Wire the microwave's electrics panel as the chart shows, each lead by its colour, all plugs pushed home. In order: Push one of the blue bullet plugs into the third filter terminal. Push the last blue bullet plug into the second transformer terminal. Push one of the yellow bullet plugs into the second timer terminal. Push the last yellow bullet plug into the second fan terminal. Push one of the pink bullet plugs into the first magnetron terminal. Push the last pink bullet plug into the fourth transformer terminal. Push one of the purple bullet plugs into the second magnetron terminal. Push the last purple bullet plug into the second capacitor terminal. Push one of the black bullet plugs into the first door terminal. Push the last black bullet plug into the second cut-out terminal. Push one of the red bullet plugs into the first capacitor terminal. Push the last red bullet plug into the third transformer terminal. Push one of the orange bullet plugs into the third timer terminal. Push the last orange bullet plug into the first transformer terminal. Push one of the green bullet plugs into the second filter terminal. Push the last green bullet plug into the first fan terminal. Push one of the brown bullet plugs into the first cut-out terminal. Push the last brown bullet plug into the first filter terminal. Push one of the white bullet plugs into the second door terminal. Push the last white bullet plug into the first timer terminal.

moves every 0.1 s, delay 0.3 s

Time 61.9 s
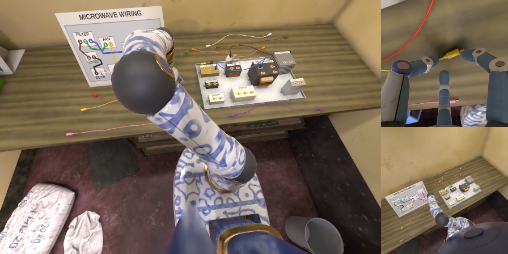C566 R475643363496600498578502438036t500481647i534520646m483509646e481546290 E493566

R500504500i500499501
Ri501499502
hold
Rt500509500i502498503m507496501
Rt500511500
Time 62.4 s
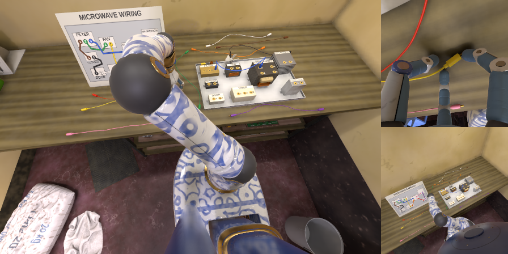C566 R475646363496600498575502433036t500481647i534520646m483509646e479548292 E493566

Ri503498503m507496501
Ri504499501m506497499
hold
Rt500502499i505500499
Rt500503499i505500499
hold
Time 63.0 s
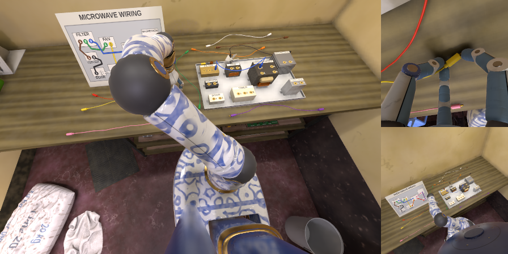C566 R475646364497600499574501433023t500491647i533519648m490505647e479548291 E493566

Rt500501500
Rt500499500i503499502
Ri501499503
Ri499498503
Ri498498503
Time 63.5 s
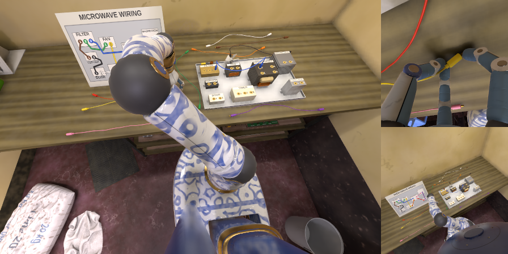C566 R475646363496600498574502433022t500493647i535520645m492505647e479548291 E493566

hold
R499503500500499500500
R498503500501499497500i500500501
R497503499503500492500i501500499
R497502498505500484500i502500498
